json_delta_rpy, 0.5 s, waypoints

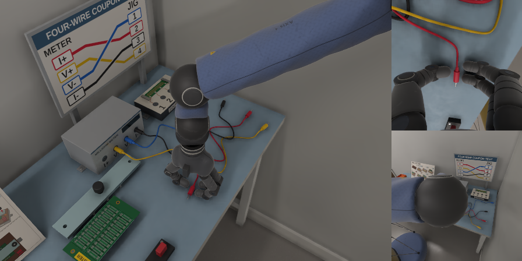R 610 -387 2, 0 -1 -100, -87 -49 0, 22, tips 0 -23 159, 15 21 160, -15 22 160. Base. Camera 230 -89 759, 53 -43 -73, -63 -78 0

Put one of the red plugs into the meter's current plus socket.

{"arm": {"position": {"x": 0.0, "y": 1.1, "z": -0.8}, "rotation": {"roll": 0.1, "pitch": 0.0, "yaw": 2.0}, "grip": 0.09, "thumb": {"thumb_x": 0.0, "thumb_y": 5.6, "thumb_z": -0.2}, "index": {"index_x": 0.0, "index_y": -4.0, "index_z": 0.0}, "middle": {"middle_x": 0.0, "middle_y": -3.9, "middle_z": -0.2}}}
